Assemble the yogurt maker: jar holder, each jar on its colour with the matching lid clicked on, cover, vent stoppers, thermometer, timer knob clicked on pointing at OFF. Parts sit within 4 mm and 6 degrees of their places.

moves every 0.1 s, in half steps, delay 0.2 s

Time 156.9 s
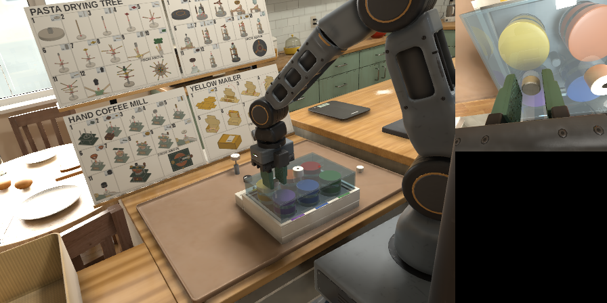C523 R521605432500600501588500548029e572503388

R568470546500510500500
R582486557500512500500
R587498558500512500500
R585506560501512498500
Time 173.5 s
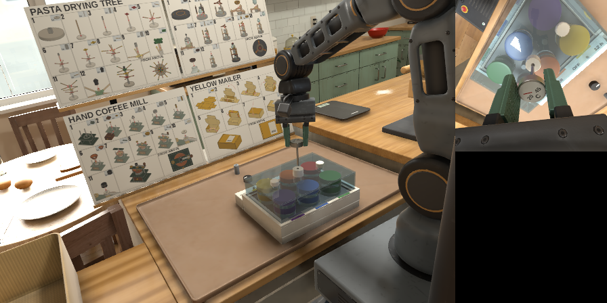C523 R537584439497599484402501521033e582500383

R502520501
R500524500
R502534501
R500544500
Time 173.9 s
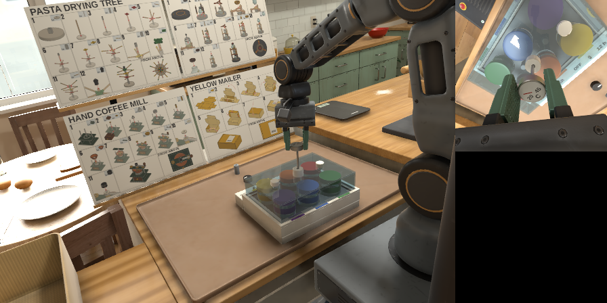C523 R537588440498599486402501521033e581500384

R500548500
R500544500
R500534500
R500524500
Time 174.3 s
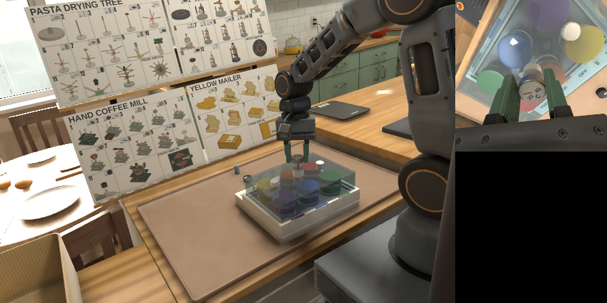C523 R537598440498599486402501521033e578502388

R502512501
hold
hold
R500500500500500500510
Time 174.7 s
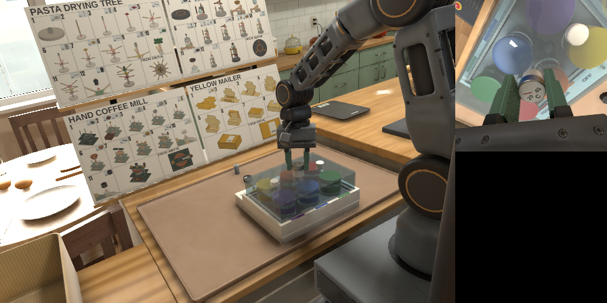C523 R537601440498599486402501521033e577502390

R500500500500500500508
hold
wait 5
R499476502500502500500
R496452505501508498503
